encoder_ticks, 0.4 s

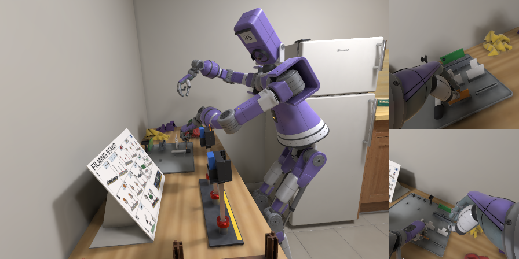R joints 128 71 -84 103 89 -70 38, 528 -292 1161, 0 25 -97, 100 0 -1, 12, tips 15 34 124, 23 61 126, 6 60 125, -10 41 66. L joints 81 -3 -80 77 17 -70 85, 537 -193 879, 8 -26 -96, -100 2 -9, 1, tips 15 -38 125, 24 -53 126, 6 -54 126, -10 -40 66. Torso joints 452. Base. Camera 527 1127 1283, -3 -97 -25, -100 5 -6
3504,2861,1094,3216,3066,1249,2484,12,15,34,124,23,61,126,6,60,125,-10,41,66,2970,2014,1142,2920,2238,1252,3018,1,15,-38,125,24,-53,126,6,-54,126,-10,-40,66,452,0,0,2048

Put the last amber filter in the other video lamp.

3503,2861,1094,3216,3066,1249,2484,12,15,34,124,23,61,126,6,60,125,-10,40,65,3030,2023,1103,2942,2295,1240,3053,0,16,-53,120,23,-50,124,6,-46,123,-10,-40,62,452,0,0,2048
